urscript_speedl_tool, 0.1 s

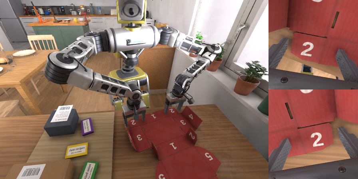R 7 540 439, 4 100 2, -94 5 -35, 90. L 240 540 529, -5 100 -2, -93 -6 -36, 90. Base. Camera 564, 0 59 81, 100 -1 0

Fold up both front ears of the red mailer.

speedl(in_tool([0.006, -0.008, 0.029, 0.00, 0.00, 0.00]), a=5) # right
rq_move(47) # right
speedl(in_tool([0.000, 0.011, 0.024, 0.00, 0.00, 0.00]), a=5) # left
rq_move(46) # left
set_base([0.000, 0.000, 0.00])
